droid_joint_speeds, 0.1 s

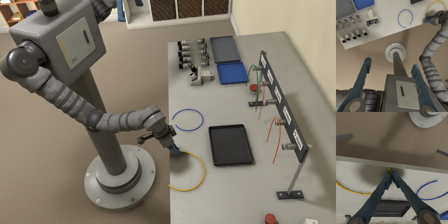R joints 30 -10 0 89 54 -138 10, 601 -122 817, 19 20 -96, -73 68 -1, 2. L joints 130 42 -79 118 -94 135 -143, 303 154 1275, 0 0 -100, 2 -100 0, 124. Camera 969 -689 1752, -39 58 -71, 88 46 -11

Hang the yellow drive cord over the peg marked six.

[-0.10, 0.06, -0.49, 0.09, 0.16, 0.04, 0.47, 1.00, 0.00, 0.00, 0.00, 0.00, 0.00, 0.00, 0.00, 0.00]
